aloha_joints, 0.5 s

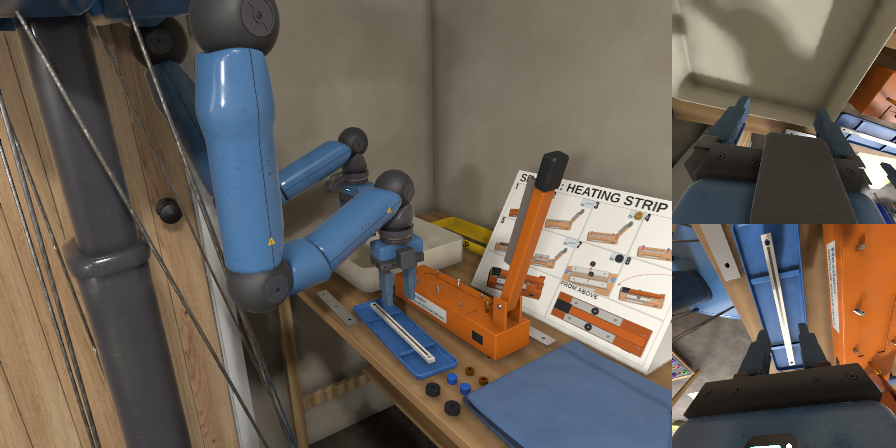R joints -10 -9 118 0 -108 110, 367 -164 875, 0 0 -100, 99 -16 0, 40. L joints -12 10 103 0 -113 12, 478 134 913, 0 0 -100, 0 -100 0, 94. Torso joints 733. Base. Camera -166 -844 1347, 48 81 -34, 84 -53 -8
[-0.203, 0.175, 1.796, 0.000, -1.972, 0.203, 1.00, -0.179, -0.162, 2.053, -0.001, -1.891, 1.915, 0.43, 0.733, 0.000, 0.000, 0.000]

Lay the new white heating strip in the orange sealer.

[-0.203, 0.175, 1.797, 0.000, -1.972, 0.203, 1.00, -0.175, -0.184, 1.953, -0.001, -1.769, 1.911, 0.29, 0.733, 0.000, 0.000, 0.000]
